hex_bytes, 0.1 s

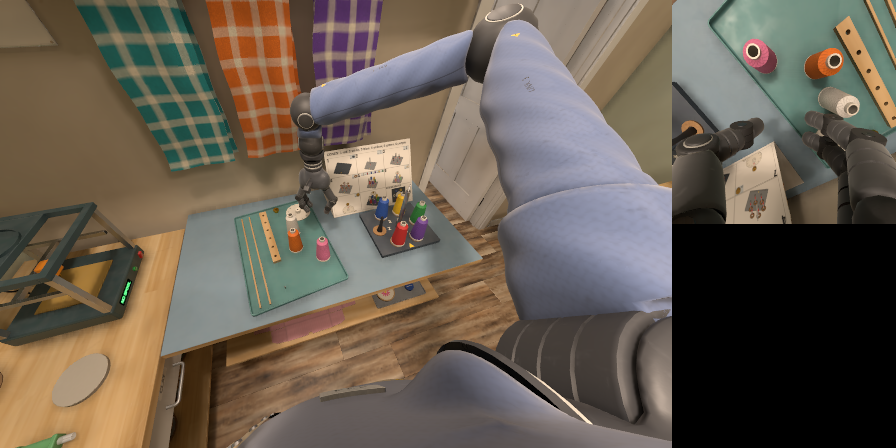R -73 590 636, 1 100 -1, -95 1 31, 52, tips 0 -38 176, 15 36 178, -15 36 178. Base. Camera 763, 0 73 68, 100 0 0

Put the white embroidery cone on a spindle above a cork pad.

83093281F800800800A90800800800800800800800800800800800800
